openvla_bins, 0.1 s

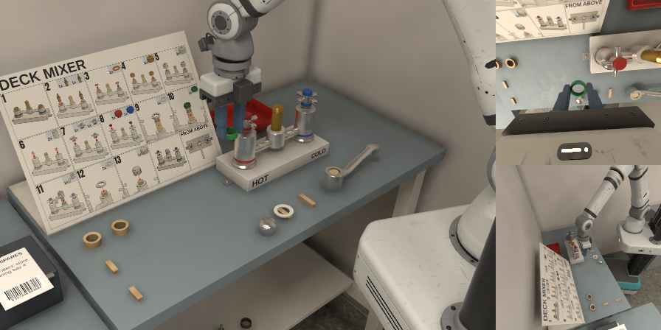R -35 -69 1090, -4 83 56, 76 -34 55, 30. Camera 725, 4 -82 -57

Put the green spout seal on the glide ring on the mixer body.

139 117 138 128 128 128 60
